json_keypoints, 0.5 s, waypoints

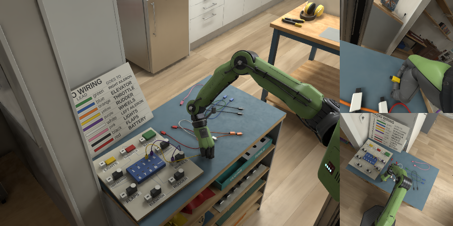R 400 -387 876, 0 7 -100, -3 100 7, 7, tips 18 31 105, 18 63 108, 6 44 75, -10 40 66. Base. Camera 740 488 1941, -15 -74 -66, -97 24 -4
{"arm": {"points": [399.5, -395.7, 995.3, 400.2, -400.8, 874.6, 399.4, -373.7, 876.5], "thumb": [17.8, 31.2, 105.4], "index": [17.7, 62.8, 107.9], "middle": [6.2, 43.9, 74.6], "ring": [-10.1, 40.2, 66.0]}, "base": [0.0, 0.0, 0.000]}

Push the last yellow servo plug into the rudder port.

{"arm": {"points": [398.7, -395.7, 994.8, 399.3, -397.7, 874.4, 398.7, -376.7, 875.9], "thumb": [17.7, 35.0, 104.8], "index": [18.6, 56.4, 105.9], "middle": [6.2, 43.9, 72.6], "ring": [-10.1, 40.2, 64.0]}}
